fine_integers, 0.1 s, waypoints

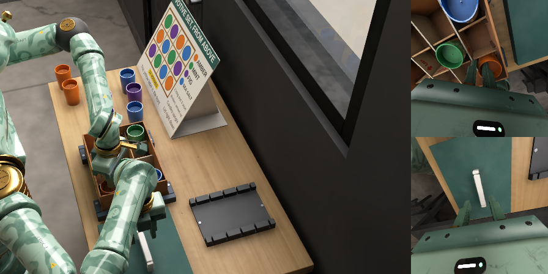R 388 -343 115, 1 -1 -100, 99 -15 1, 40. L 399 -120 75, 0 0 -100, -72 -70 0, 14. Base. Camera 132 -1102 1258, 34 61 -71, 88 -47 2
38827,-34258,11452,23766,20411,14,4028,39860,-11959,7490,28940,-12222,-28,1414,0,0,0

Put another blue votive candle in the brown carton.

38872,-34167,11513,23790,20401,71,4028,40161,-11392,10737,28890,-12226,74,1414,-12,20,-2
